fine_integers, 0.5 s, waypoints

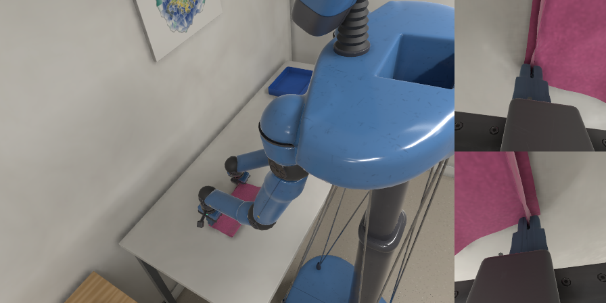R 542 -135 828, 17 -37 -91, 98 -1 18, 2. L 542 131 825, 18 -4 -98, -98 0 -18, 2. Base. Camera -194 735 2086, 50 -54 -68, -82 -55 -16
54249,-13523,82813,19773,18925,-1982,186,54167,13121,82519,-21348,21523,-2404,192,0,0,0

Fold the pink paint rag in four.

54335,-13527,82546,19785,18948,-2002,0,54280,13181,82185,-21399,21568,-2284,35,2,5,1
